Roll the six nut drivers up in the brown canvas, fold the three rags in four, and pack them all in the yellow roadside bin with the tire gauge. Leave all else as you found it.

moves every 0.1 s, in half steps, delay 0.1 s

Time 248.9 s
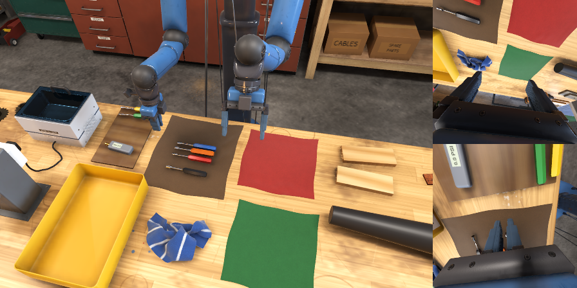C551 R435712443500600499520501598014e455670521 L513667389492588454599500484094e546659477

R429506568502496499500
R429508568502494499500
R430508570501494502500
R432508569501496502500
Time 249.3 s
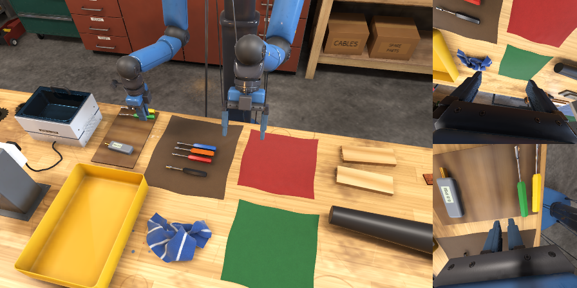C551 R420713458501600500516500599017e456671529 L513667389492588454599500484094e546659477

R434508564501496502500
R448512540
R462518517
R470522507
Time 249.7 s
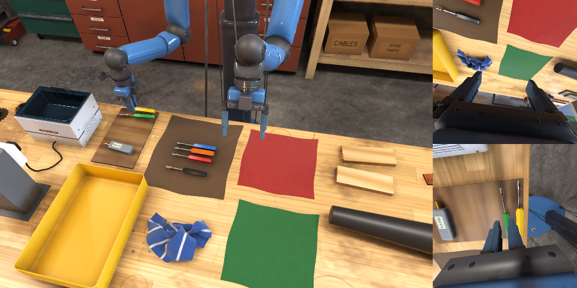C551 R407716470500600500514500599017e456671531 L513667389492588454599500484094e546659477

R473520503
R484512503
hold
hold
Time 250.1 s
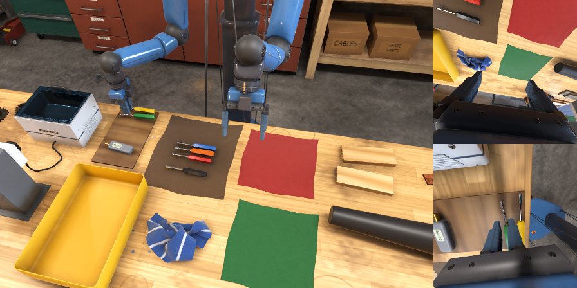C551 R403719471500600500514500599017e455671531 L513667389492588454599500484094e546659477

hold
L484516509503484503493
L467532519509470505487
L459536522510466507500
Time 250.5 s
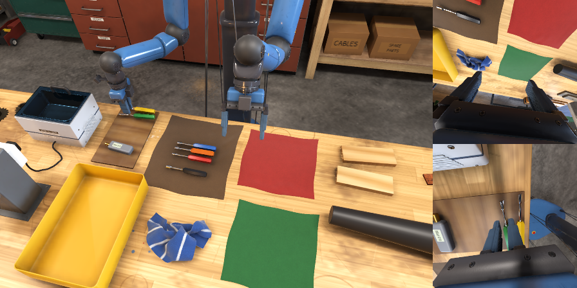C551 R403719471500600500514500599017e455671531 L511670391495589455600502492094e544659478

L459536522510466509480
L459536522512466508500
L462536523511466506484
L462536523510466507500
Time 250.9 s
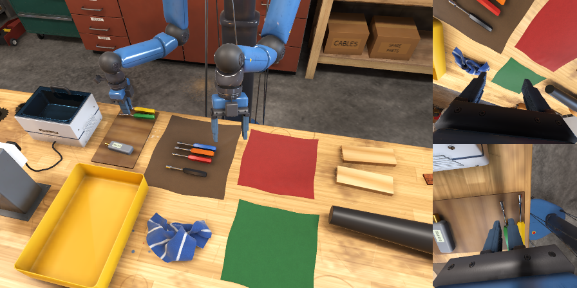C551 R403719471500600500514500599017e455671531 L502678395501593462598506519067e540658478

L460536524510466509494
L459536522510466509500
L459536522510466509493
L460536524510466509500
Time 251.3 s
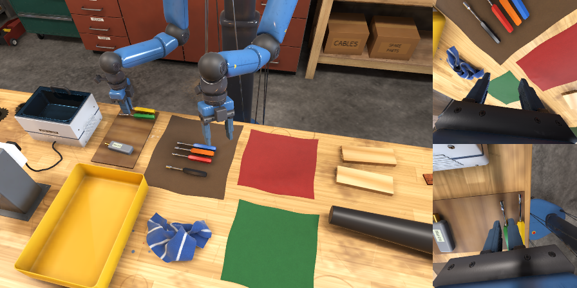C551 R403719471500600500514500599017e455671531 L493686401505595470589509544054e535656478

L460536524511466506493
L458536523511466506500
L458534523510466509493
L458534523510466509500
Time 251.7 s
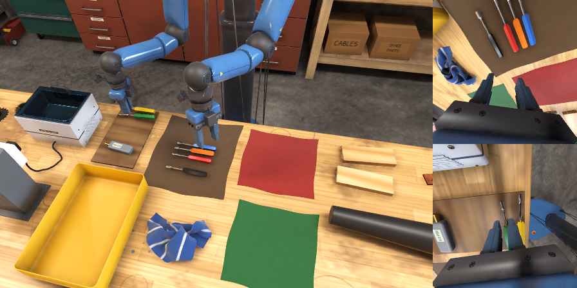C551 R403719471500600500514500599017e455671531 L484694406507598480574508566040e530653477

L459536522510466509494
L459536522510466509500
L458536523510466509493
L458534523510466507500
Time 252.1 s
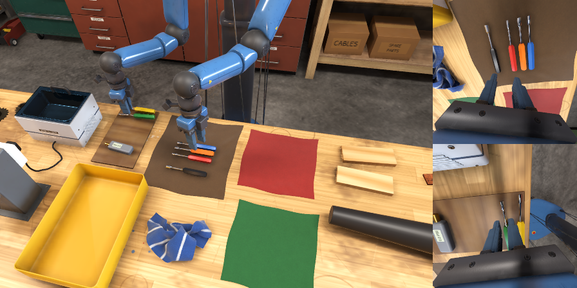C551 R403719471500600500514500599017e455671531 L475702411505599490554506584027e526650475

L458534523510466507493
L458534523510466509500
L459534522510470509500
L472536515507482506500
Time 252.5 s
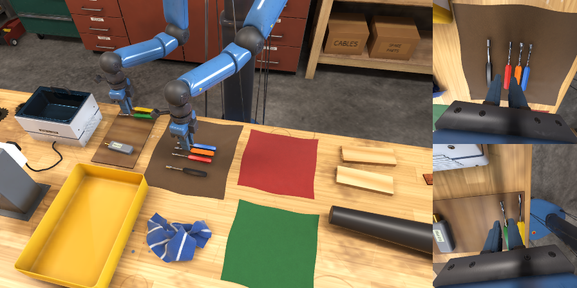C551 R403719471500600500514500599017e455671531 L466710416501600498530501595020e521646473

L486538508501494502500
L492538506
L494536507
L497522503
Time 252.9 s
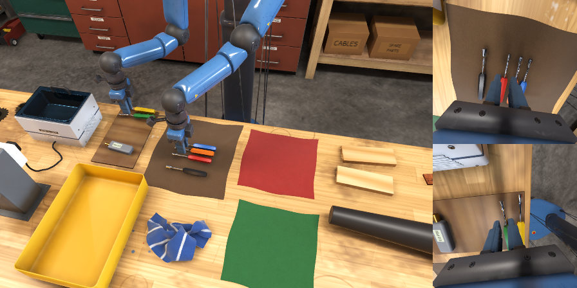C551 R403719471500600500514500599017e455671531 L462719418500600500525500597020e518643473

hold
hold
hold
hold
L500510500
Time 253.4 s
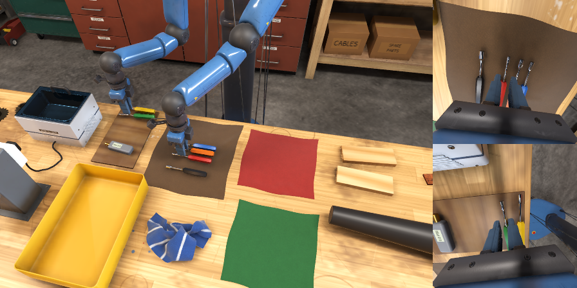C551 R403719471500600500514500599017e455671531 L462721418500600500525500597020e518643473

L500520500
L498524501
L498524501
L498524501
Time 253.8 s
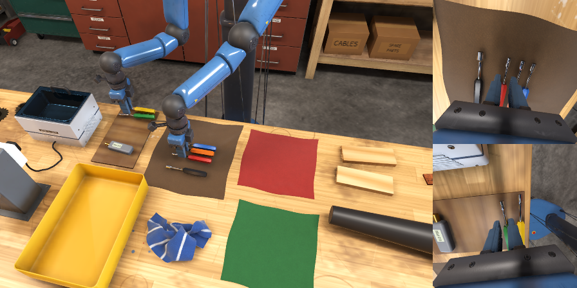C551 R403719471500600500514500599017e455671531 L462725418500600500525500597020e516641471

L498522501
L501514502
hold
hold
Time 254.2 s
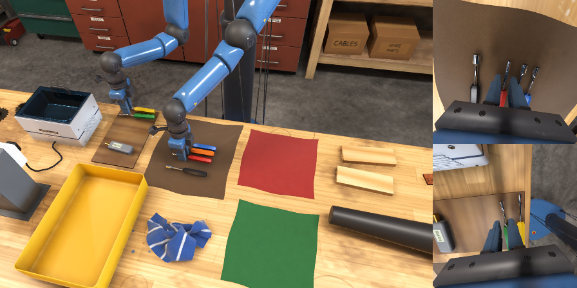C551 R403719471500600500514500599017e455671531 L462729418500600500525500597020e515638470

L500500500500500500480
hold
hold
L500498500
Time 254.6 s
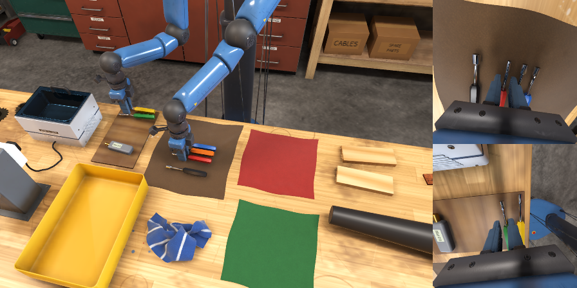C551 R403719471500600500514500599017e455671531 L462729418500600500525500597020e515638469

hold
hold
hold
hold
L500482500
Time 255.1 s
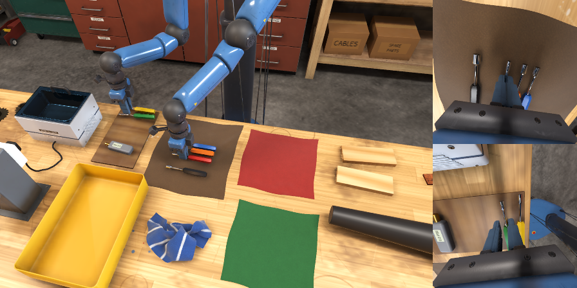C551 R403719471500600500514500599017e455671531 L462729418500600500525500597005e515638469

L503468497
L519476483
L538490466
L544496457
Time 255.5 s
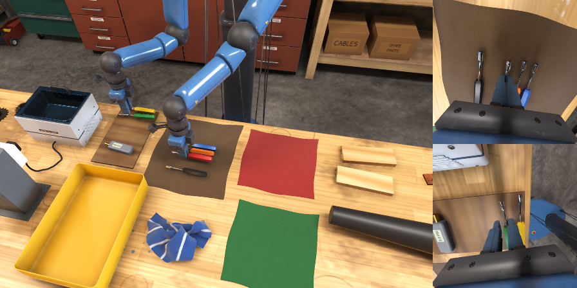C551 R403719471500600500514500599017e455671531 L465724416500600500525500597005e519641470

L541500460
L524506476
L508510492
L500510500
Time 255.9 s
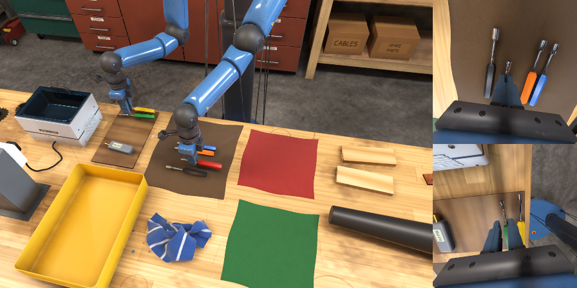C551 R403719471500600500514500599017e455671531 L472725409500600500525500597005e521640466

L499512503
L501512502
L500512500
hold
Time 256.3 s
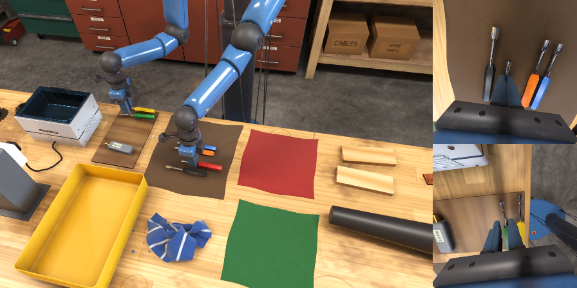C551 R403719471500600500514500599017e455671531 L471728409500600500525500597005e519638465

L500502500500500500510
L500500500500500500509
hold
hold
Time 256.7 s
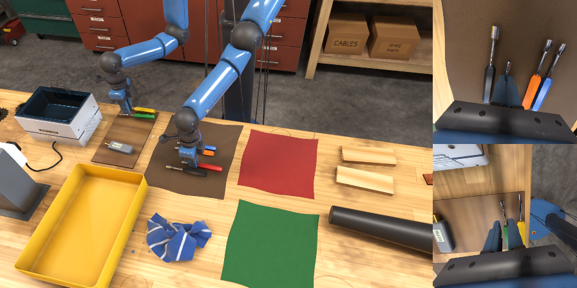C551 R403719471500600500514500599017e455671531 L471729409500600500525500597015e519637464

hold
hold
hold
hold
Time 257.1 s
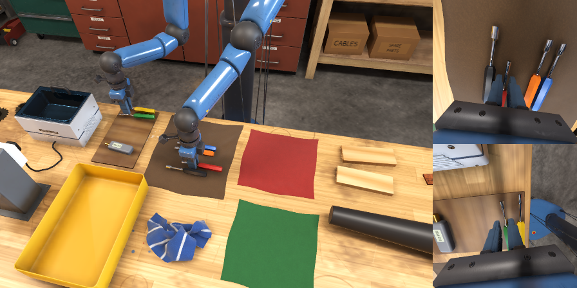C551 R403719471500600500514500599017e455671531 L471729409500600500525500597014e519637464

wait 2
L500468500
L498440505
L487456534500500500503
L474484564500500500504
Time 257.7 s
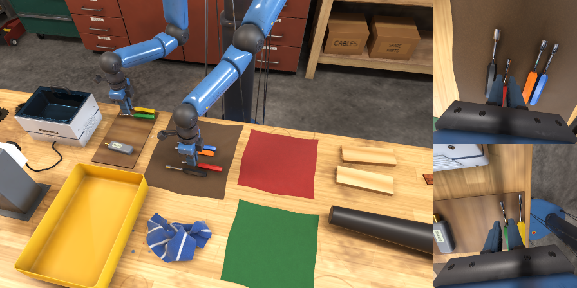C551 R403719471500600500514500599017e455671531 L471721410500600499525501597014e522644470

L467500578
L465504574
L479512546
L494520516
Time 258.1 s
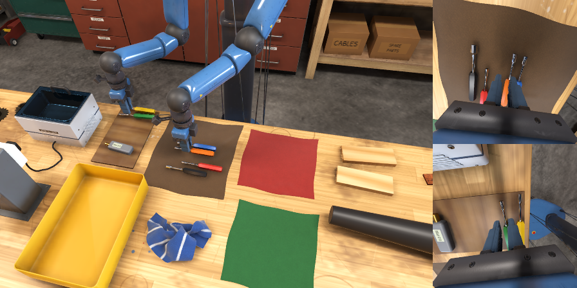C551 R403719471500600500514500599017e455671531 L464721425500600499525501597018e523650479

L502524499
L501524497
L500524500
L501522502
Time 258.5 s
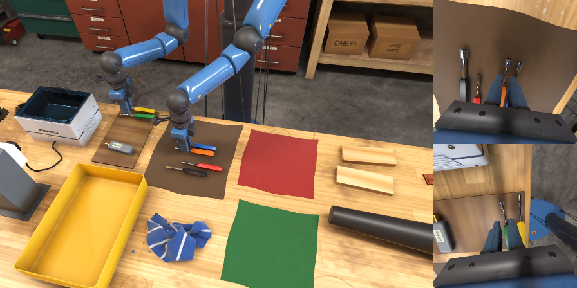C551 R403719471500600500514500599017e455671531 L464726426500600500525500597018e521649478

L501512502
L500504500
hold
L500500500500500500482
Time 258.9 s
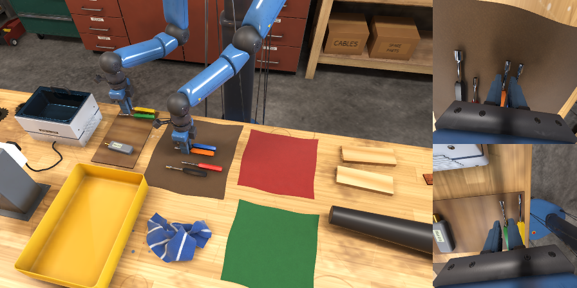C551 R403719471500600500514500599017e455671531 L464729426500600500525500597018e521649478

L500498500
hold
hold
hold
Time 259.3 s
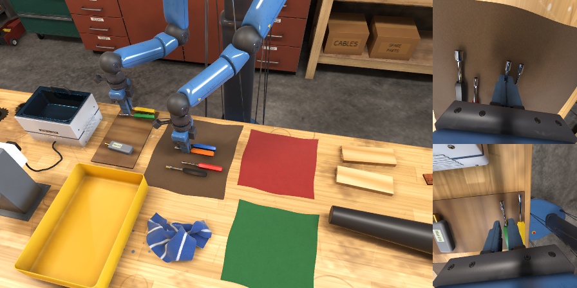C551 R403719471500600500514500599017e455671531 L464729426500600500525500597005e521649478

hold
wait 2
L500482500
L503468497
L519476483
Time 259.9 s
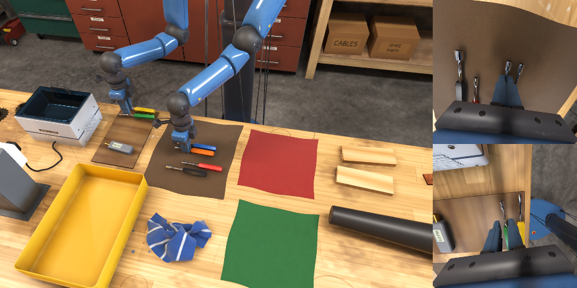C551 R403719471500600500514500599017e455671531 L464726426500600500525500597005e522650479

L536490469
L545498458
L541500460
L524506476
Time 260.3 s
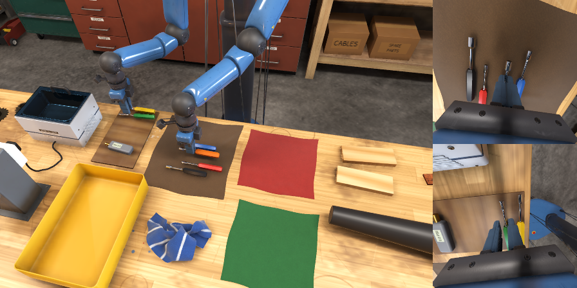C551 R403719471500600500514500599017e455671531 L471724419500600500525500597005e526650475

L508510494
L501512502
L499512503
L500512500
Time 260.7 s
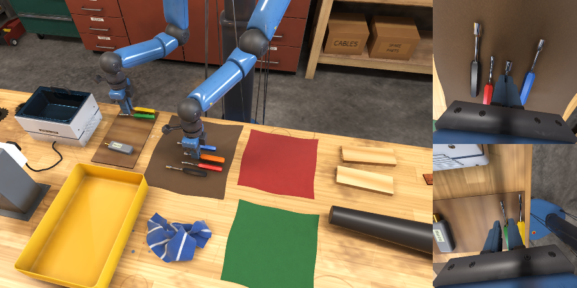C551 R403719471500600500514500599017e455671531 L474727417500600500525500597005e526650475

L499512498
hold
L500500500500500500510
L501498502500500500509
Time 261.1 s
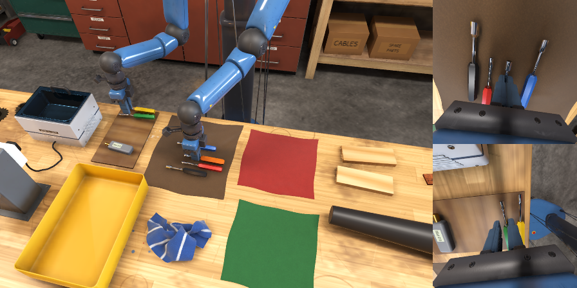C551 R403719471500600500514500599017e455671531 L473729417500600500525500597005e525649474

L501500502
hold
hold
hold
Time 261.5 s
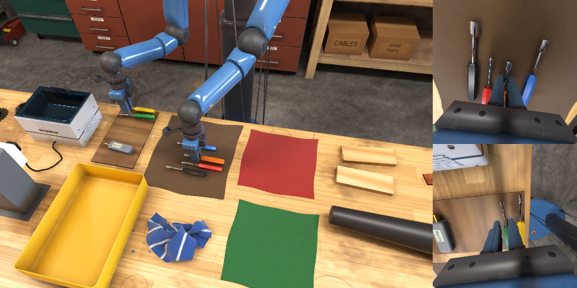C551 R403719471500600500514500599017e455671531 L473729417500600500525500597014e525649474

hold
hold
L500466500
L498440505500500500503
L485456531
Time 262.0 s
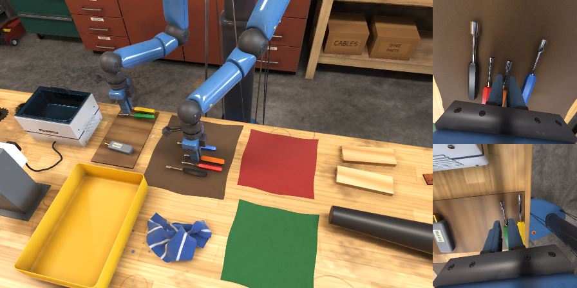C551 R403719471500600500514500599017e455671531 L473724416500600500525500597014e527651476

L473488558500500500504
L467500569
L467502565
L480510539
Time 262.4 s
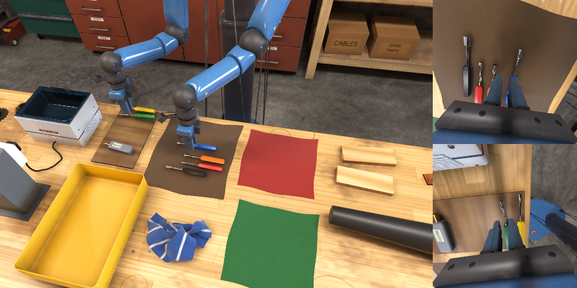C551 R403719471500600500514500599017e455671531 L468720428500600499525501597018e526655484

L493520514
L501526502
L501524497
L502524499
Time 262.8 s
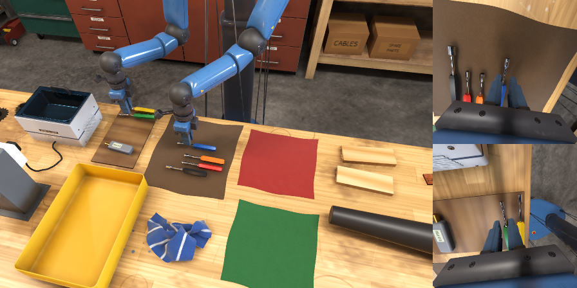C551 R403719471500600500514500599017e455671531 L466725432500600500525500597018e526655484

L500522500
L498512501
hold
hold
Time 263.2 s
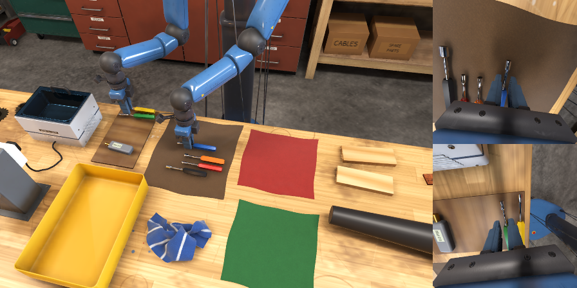C551 R403719471500600500514500599017e455671531 L466729432500600500525500597018e525654483

L502500499500500500482
hold
hold
hold
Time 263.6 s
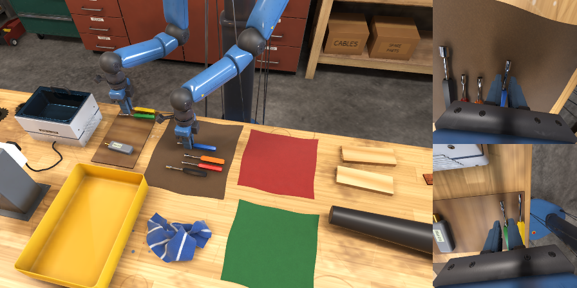C551 R403719471500600500514500599017e455671531 L466729432500600500525500597018e525654483

hold
hold
hold
hold
L501482502
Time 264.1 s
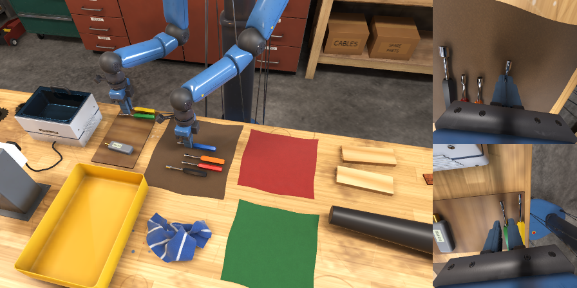C551 R403719471500600500514500599017e455671531 L466729432500600500525500597005e525654483

L504468498
L518476486
L534490474
L543498468
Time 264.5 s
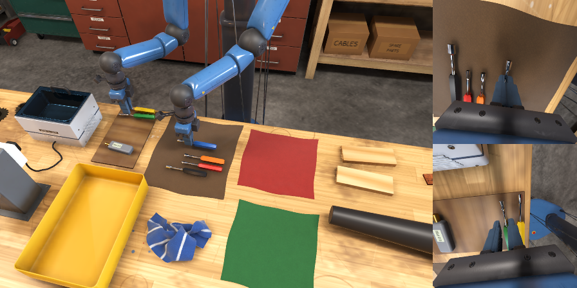C551 R403719471500600500514500599017e455671531 L469724430500600500525501597005e528656483

L544500470
L527506482
L507510495
L500512500
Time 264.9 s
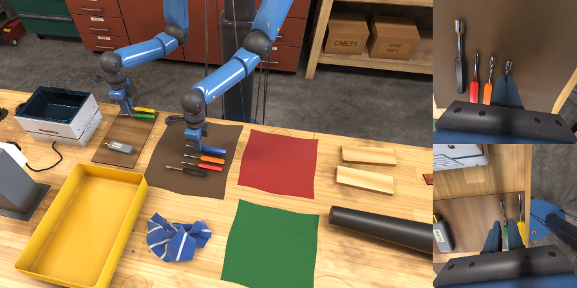C551 R403719471500600500514500599017e455671531 L476725424500600500525500597005e531656482

L498512501
L500512500
L500510500
L500506500
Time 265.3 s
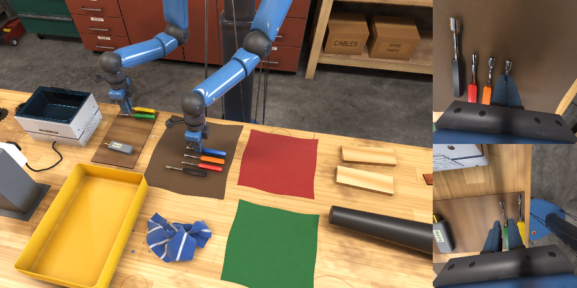C551 R403719471500600500514500599017e455671531 L475728425500600500525500597005e530656482

L500502500500500500510
L500500500500500500509
hold
hold
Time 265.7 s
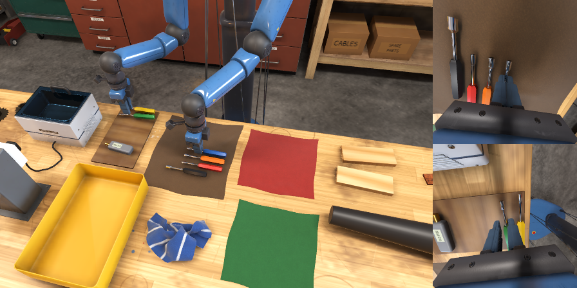C551 R403719471500600500514500599017e455671531 L475729424500600500525500597005e530656481

hold
hold
hold
hold
L500466500
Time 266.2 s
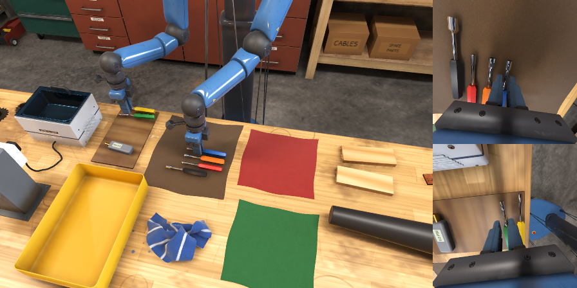C551 R403719471500600500514500599017e455671531 L475729424500600500525500597014e530656481

L498436496500500500506
L492452471
L482486444502500499511
L478500429
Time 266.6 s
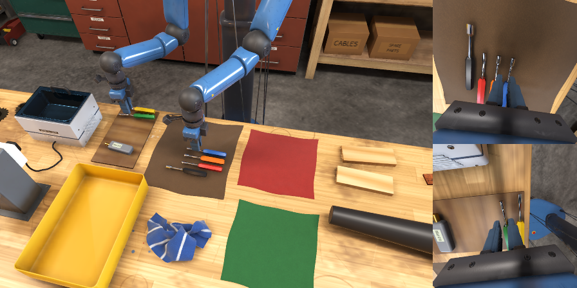C551 R403719471500600500514500599017e455671531 L473720418500600500525500597023e527651476

L476500430500500500506
L481500443
L485498456
L491498469
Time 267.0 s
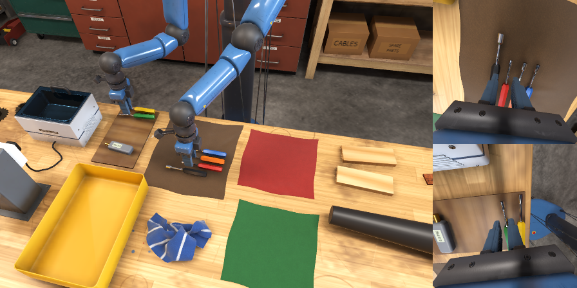C551 R403720471500600500514500599017e455671531 L469720405500600500525500597029e518634462

L496496482
hold
hold
hold
